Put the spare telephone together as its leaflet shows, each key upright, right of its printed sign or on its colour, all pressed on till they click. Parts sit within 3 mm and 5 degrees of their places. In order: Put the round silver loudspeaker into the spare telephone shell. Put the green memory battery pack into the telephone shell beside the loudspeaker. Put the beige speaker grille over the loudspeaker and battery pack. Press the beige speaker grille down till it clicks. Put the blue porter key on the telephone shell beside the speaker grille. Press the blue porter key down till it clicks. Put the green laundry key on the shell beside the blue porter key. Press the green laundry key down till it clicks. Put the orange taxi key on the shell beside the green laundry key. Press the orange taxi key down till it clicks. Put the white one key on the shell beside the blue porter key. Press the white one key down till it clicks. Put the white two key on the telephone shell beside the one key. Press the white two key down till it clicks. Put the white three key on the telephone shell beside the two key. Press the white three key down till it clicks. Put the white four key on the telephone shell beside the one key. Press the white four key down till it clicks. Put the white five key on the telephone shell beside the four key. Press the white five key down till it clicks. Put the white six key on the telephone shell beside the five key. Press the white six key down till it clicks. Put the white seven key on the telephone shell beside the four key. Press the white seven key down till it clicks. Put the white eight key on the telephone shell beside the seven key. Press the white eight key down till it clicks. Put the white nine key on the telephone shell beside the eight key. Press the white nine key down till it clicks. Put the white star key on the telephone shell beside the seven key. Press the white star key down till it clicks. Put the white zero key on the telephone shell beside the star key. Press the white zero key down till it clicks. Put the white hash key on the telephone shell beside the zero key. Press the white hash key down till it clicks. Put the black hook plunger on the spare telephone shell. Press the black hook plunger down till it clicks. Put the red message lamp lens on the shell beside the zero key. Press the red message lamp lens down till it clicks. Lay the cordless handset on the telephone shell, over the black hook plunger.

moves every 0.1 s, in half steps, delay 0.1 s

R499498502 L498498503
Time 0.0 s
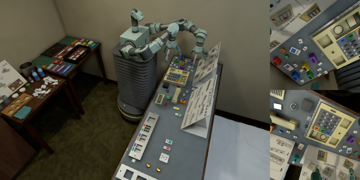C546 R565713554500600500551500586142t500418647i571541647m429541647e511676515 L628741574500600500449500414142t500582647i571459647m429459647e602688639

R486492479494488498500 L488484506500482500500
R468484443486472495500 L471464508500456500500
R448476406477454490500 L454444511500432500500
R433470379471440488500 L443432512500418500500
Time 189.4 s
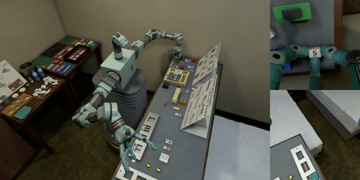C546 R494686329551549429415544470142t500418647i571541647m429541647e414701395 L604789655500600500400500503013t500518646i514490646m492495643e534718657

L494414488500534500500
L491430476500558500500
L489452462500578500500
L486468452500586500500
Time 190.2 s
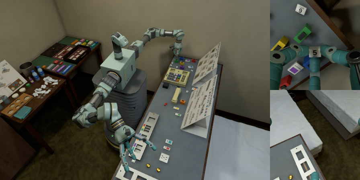C546 R494686329551549429415544470142t500418647i571541647m429541647e414701395 L601773644501600500426500568014t500518646i515490646m492495643e532716659

L480496440499588502500
L480496440499590502500
L481496438500590500500
L483496440500588500500
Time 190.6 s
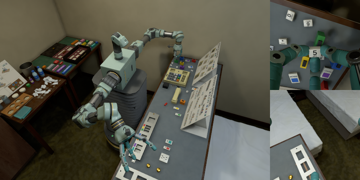C546 R494686329551549429415544470142t500418647i571541647m429541647e414701395 L598772632500600500475500597014t500518646i515490646m492495643e532716659

L482498441500588500500
L482498441499588502500
L480498440499588502500i494510496
L481498438499588502500
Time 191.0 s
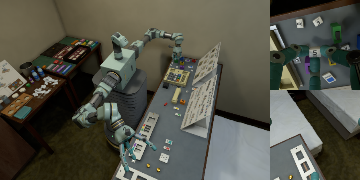C546 R494686329551549429415544470142t500418647i571541647m429541647e414701395 L595772624500600500518500598014t500518646i515490646m492495643e533716658

Re502498501 L480498440500588500500e518494489
L482498441498588499500e520494487
L482498441498588499500e521494486
L482498441500588500500e522496484
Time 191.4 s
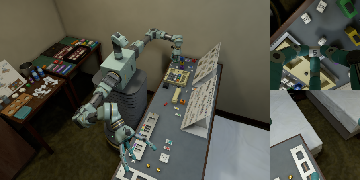C546 R494686329551549429415544470142t500418647i571541647m429541647e414701395 L592772614500600500564500577014t500518646i516491646m492495643e536716656

L482498441500588500500e524496481
L483498440500590500500e527496480
L482498441499590502500e528492476
L482498441499588502500
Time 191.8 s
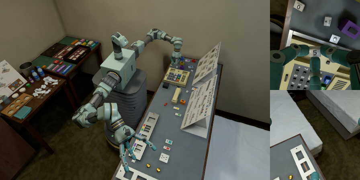C546 R494686329551549429415544470142t500418647i571541647m429541647e414701395 L589773602500600500595500530014t500518646i516491646m492495643e541715653

L482496441498588499500
L482498441498588499500
L480498440498588499500
L480500440500588500500
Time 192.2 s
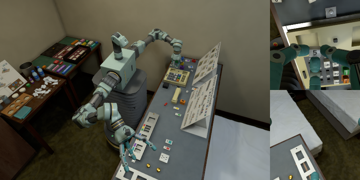C546 R494686329551549429415544470142t500418647i571541647m429541647e414701395 L587772594500600500599500487014t500518646i516491646m492495643e544714650

L482500441500588500500
L482502441500588500500
L483504442500588500500
L482506441500588500500
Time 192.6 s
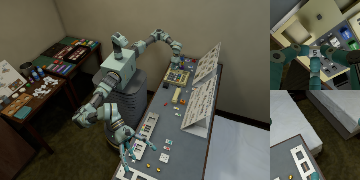C546 R494686329551549429415544470142t500418647i571541647m429541647e414701395 L584773582500600500576500436014t500518646i516491646m492495643e550713644

L482510444500588500500
L483516447499588502500e532492464
L485526454499588502500
L488532463499584502500
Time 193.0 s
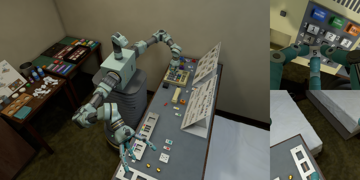C546 R493686329551549429415544470142t500418647i571541647m429541647e414701395 L582775574500600500542500409014t500518646i516491646m492495643e555712640

L492526477498560499500
L496514489498534499500
hold
hold
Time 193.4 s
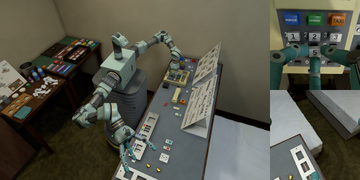C546 R493686329551549429415544470142t500418647i571541647m429541647e414701395 L581779570500600500510500401014t500518646i516491646m492495643e558712636

hold
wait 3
L499498504
hold
hold
